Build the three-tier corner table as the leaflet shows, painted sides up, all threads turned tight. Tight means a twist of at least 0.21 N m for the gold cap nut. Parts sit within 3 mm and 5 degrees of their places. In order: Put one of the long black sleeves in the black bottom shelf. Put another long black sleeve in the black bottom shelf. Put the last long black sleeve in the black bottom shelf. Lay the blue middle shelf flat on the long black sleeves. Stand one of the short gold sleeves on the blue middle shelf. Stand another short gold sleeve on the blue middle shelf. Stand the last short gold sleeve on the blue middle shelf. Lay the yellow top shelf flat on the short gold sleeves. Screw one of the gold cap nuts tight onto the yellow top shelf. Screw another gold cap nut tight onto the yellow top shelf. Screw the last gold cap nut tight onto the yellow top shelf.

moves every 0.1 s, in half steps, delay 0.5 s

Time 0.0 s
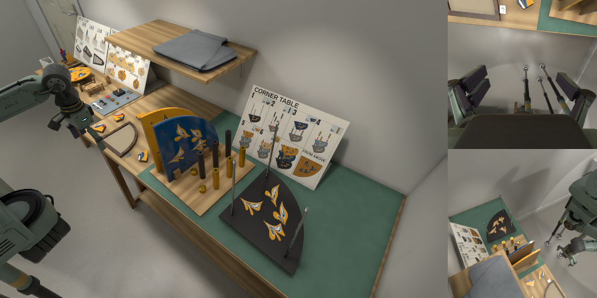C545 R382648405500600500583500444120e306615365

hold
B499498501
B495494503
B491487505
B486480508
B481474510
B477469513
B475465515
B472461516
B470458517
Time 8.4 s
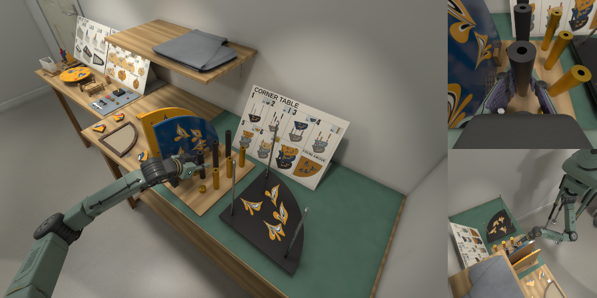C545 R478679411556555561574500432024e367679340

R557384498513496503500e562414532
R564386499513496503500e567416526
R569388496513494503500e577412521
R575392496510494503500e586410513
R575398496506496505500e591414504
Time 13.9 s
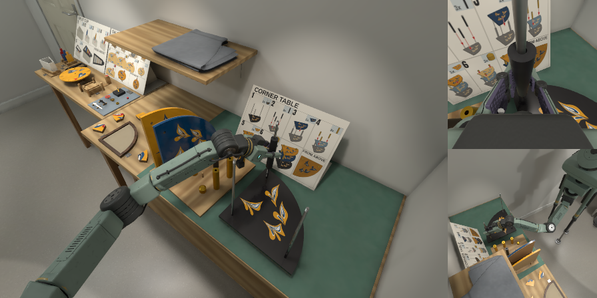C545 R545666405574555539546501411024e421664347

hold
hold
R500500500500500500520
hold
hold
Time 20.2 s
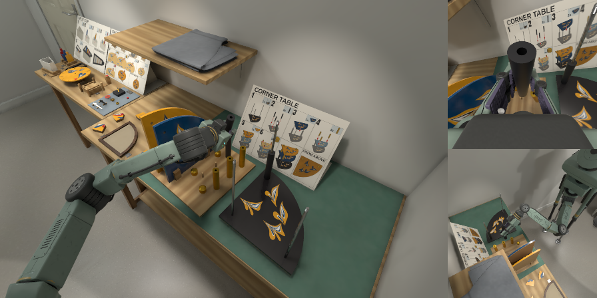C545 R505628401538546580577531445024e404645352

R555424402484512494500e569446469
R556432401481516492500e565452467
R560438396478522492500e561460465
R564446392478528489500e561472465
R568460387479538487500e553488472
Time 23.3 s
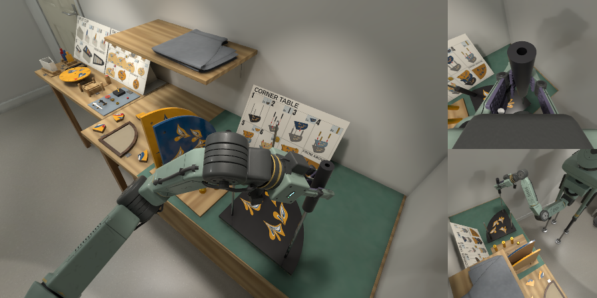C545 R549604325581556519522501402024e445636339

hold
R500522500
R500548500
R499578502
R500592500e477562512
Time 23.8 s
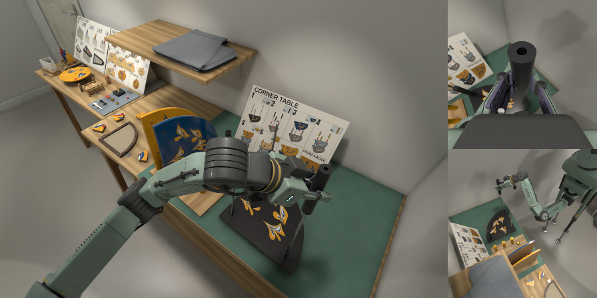C545 R549606325581556519522501402024e444638340

R500604500
R500606500
R500604500
R500604500e474574496
R500604500e470570495
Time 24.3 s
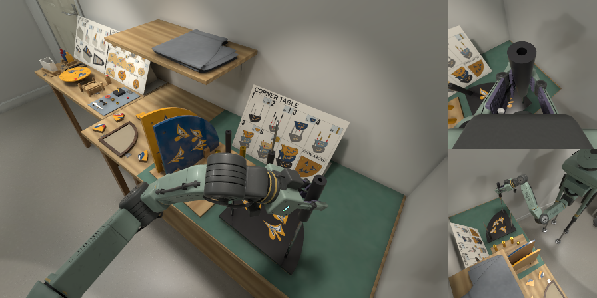C545 R549620325581555519522501402024e441649342

R500606500e467570493
R500604500
R500606500
R500600500
R498586499
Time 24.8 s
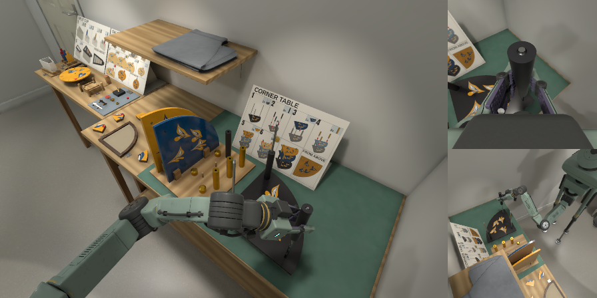C545 R549647325581556519522501402024e434668342

R497562500e479536487
R500538500e487518494
R500518500
hold
hold
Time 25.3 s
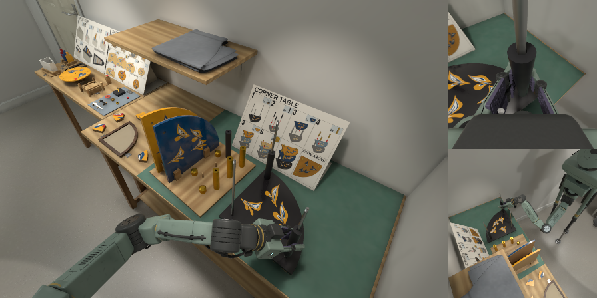C545 R549673325581556519522501402024e427686337

hold
R500500500500500500520
hold
hold
hold
hold
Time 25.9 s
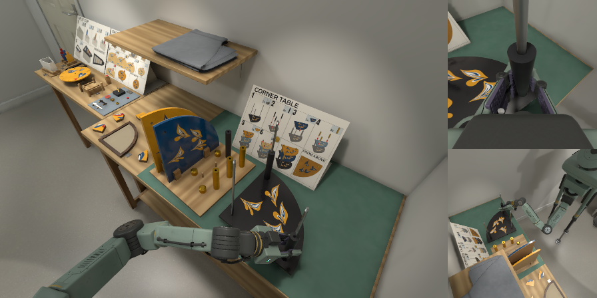C545 R549678325581556519522501402024e425689336

hold
hold
hold
R478486495
R455470491
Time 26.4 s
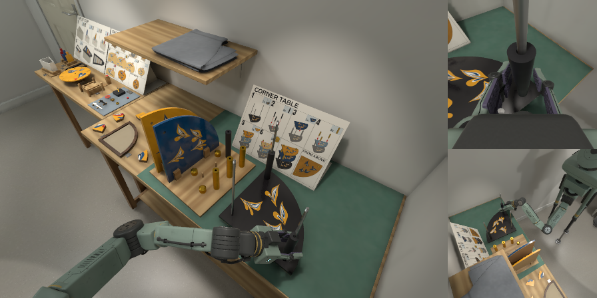C545 R549678325581556519522501402044e425689336

R437460491500498500500
R428460499498494499500
R412464514497488497500e446506511
R393464532498482496500e431508510
R383464550498478496500e421512506
R386468563498478496500e421514500
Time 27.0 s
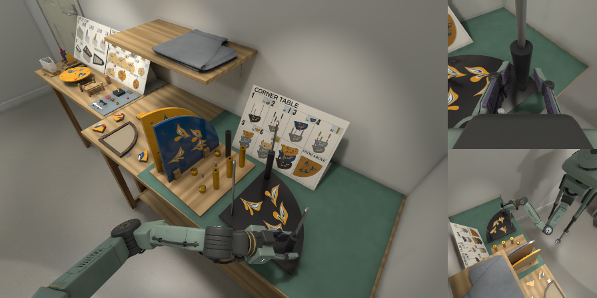C545 R542673323581555519523501403044e421689337

R390472577497476497500e420512498
R395476586497476497500e423510495
R408480598497478497500e430504493
R418484611497478500500e437500494
R437488617499480502500e453494497
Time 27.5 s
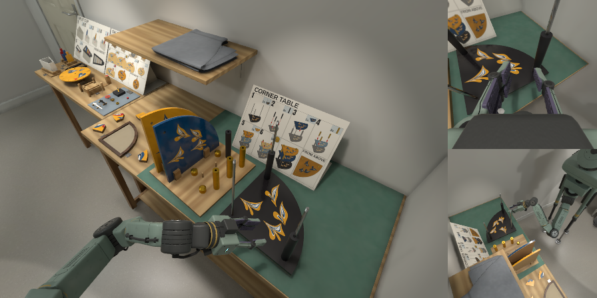C545 R515664332580552531537499407044e404692339

R450494623500482503500e463488500
R462500628499482504500e474484506
R469502634499482504500e484480510
R481506633499484504500e497478513
R491512637500484503500e505474515
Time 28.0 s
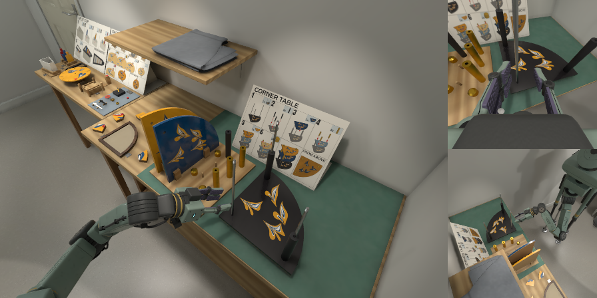C545 R493659359573552544554496416044e387693338

R500518635502484504500
R507524630502484504500
R520532625503482503500
R528540611503480503500e542480515
R531540584503482503500e541484511
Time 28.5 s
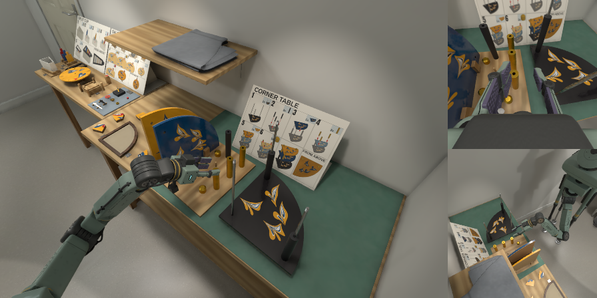C545 R487660393564555553565497424044e384687340

R527532560503486500500e533490507
R518518531503492500500
hold
hold
hold
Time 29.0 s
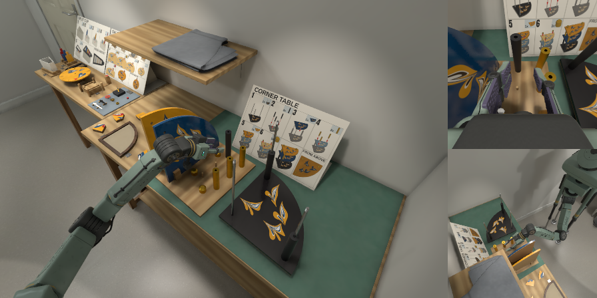C545 R492669422554557562576499435044e393681345

R514516517
R530532536501500498500
R539542547
R539544549
R536538544
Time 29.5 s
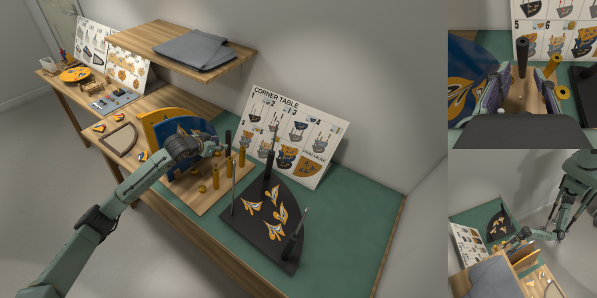C545 R494671426552556565578500437044e395681345

R530532536
R519516521
R506506508
hold
R500500500500500500460
